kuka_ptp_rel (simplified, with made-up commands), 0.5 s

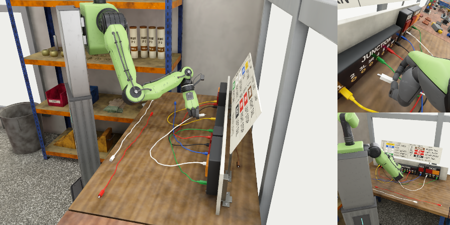R joints -1 33 109 -109 120, 403 -420 81, 28 1 -96, -40 -91 -12, 0, tips 17 39 106, 19 54 108, 7 45 63, -10 43 56. Torso joints 773. Base. Camera -216 -1475 697, 36 82 -44, 92 -40 0

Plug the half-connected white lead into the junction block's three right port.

PTP_REL {A1 0.80, A2 -0.47, A3 -1.06, A4 0.20, A5 -0.59}
SET_base({forward 8.3, left 0.0, turn_left 0.26})
